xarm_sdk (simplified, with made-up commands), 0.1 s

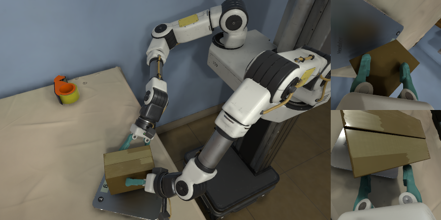R 575 57 97, 63 40 -67, 77 -18 61, 72. L 599 171 98, 51 -60 -62, 68 -16 72, 65. Camera 675 508 784, -30 -62 -73, -90 43 0
right.set_servo_cartesian([575.3, 56.7, 96.6, 137.5, -24.9, 98.0])
right.set_gripper_position(850)
left.set_servo_cartesian([598.7, 170.7, 98.2, 130.6, 18.7, 56.2])
left.set_gripper_position(768)

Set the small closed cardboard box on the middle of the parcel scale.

right.set_servo_cartesian([575.5, 89.9, 88.4, 137.2, -25.4, 98.4])
left.set_servo_cartesian([599.2, 192.9, 87.9, 130.5, 19.1, 55.7])
left.set_gripper_position(767)
